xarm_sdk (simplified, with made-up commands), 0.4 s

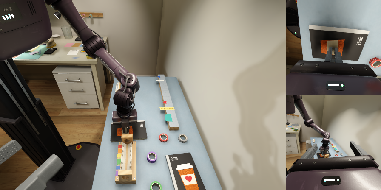R 366 -321 413, 27 96 -7, 92 -24 31, 110. L 411 29 31, 0 1 -100, 96 28 0, 8. Base. Camera 547 -402 628, -10 77 -63, 99 16 3
right.set_servo_cartesian([365.6, -320.7, 412.7, 102.2, -71.3, 152.7])
right.set_gripper_position(850)
left.set_servo_cartesian([411.0, 28.9, 30.7, 179.9, -0.3, 106.5])
left.set_gripper_position(59)
base.move(0.0, 0.0, 0.0)

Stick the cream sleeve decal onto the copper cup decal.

right.set_servo_cartesian([361.7, -319.2, 414.3, 102.2, -71.2, 152.7])
left.set_servo_cartesian([408.5, 33.3, 14.4, 179.8, -0.2, 106.4])
left.set_gripper_position(68)
base.move(-0.3, 0.2, 0.0)
